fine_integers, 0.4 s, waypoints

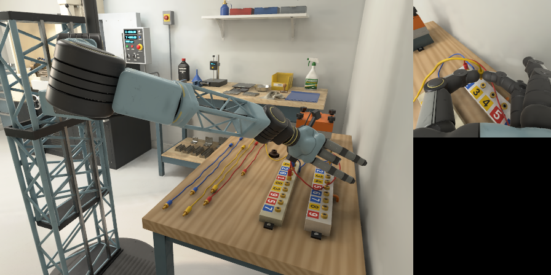R 868 127 988, 67 56 -48, 63 -77 -2, 5, tips 0 -17 159, 30 95 176, 0 11 161, -30 95 176. Base. Camera 775 -762 1350, -32 88 -35, 94 34 0
86793,12714,98820,-22982,-8098,-13446,471,0,-1729,15861,3034,9469,17628,0,1073,16105,-3034,9458,17592,0,0,0

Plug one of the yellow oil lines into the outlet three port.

86793,12714,98220,-22994,-8084,-13461,0,0,-828,15362,3034,9240,17733,0,-427,15206,-3034,9288,17736,83,0,0
